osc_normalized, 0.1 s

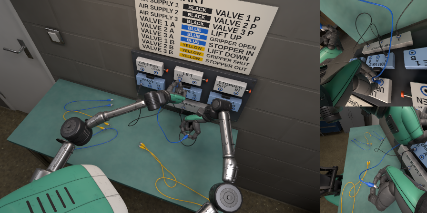R 529 -206 224, -59 3 -81, 45 84 -30, 2, tips 18 34 106, 19 57 107, 7 45 64, -10 43 56, -22 41 51. L 717 -102 338, 100 -1 1, 0 59 81, 0, tips 12 -34 125, 24 -52 126, 6 -47 124, -10 -41 61, -21 -40 55. Base. Camera 40 -258 1104, 56 20 -80, 33 -94 -1

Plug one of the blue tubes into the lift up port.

[0.000, 0.000, 0.000, 0.000, 0.000, 0.000, 1.00, 0.000, 0.000, 0.000, 0.000, 0.000, 0.000, 0.000, 0.000, 0.000, 0.000, 0.000, 0.000, 0.000, 0.000, 0.000, 0.000, 0.000, 0.000, 0.000, 0.000, 0.000, 0.99, 0.000, 0.000, 0.000, 0.000, 0.000, 0.000, 0.000, 0.000, 0.000, 0.000, 0.000, 0.000, 0.000, 0.000, 0.000, 0.000, 0.000, 0.000]
